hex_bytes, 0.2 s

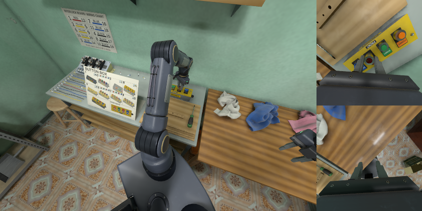R 535 495 103, 0 100 0, 44 0 -90, 39. L 169 653 626, -1 100 0, -45 0 89, 29. Base. Head 60 55. Camera 1532, 0 82 57, 100 0 0

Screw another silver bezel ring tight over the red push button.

800800800800800800A4E802801837800800800FFF800800800800800
